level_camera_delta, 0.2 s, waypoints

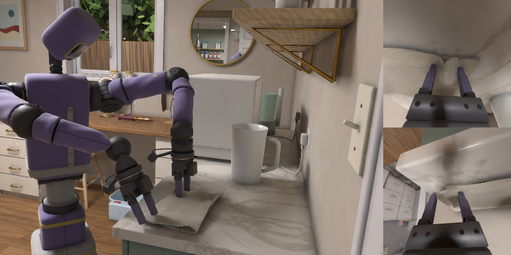R -94 377 712, 44 87 -20, 42 0 91, 43. L -10 381 879, 6 100 -4, 42 1 91, 42. Camera 1280, 1 21 98, 100 -4 0

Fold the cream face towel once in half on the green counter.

R497501493500500500497 L500501502501500500500
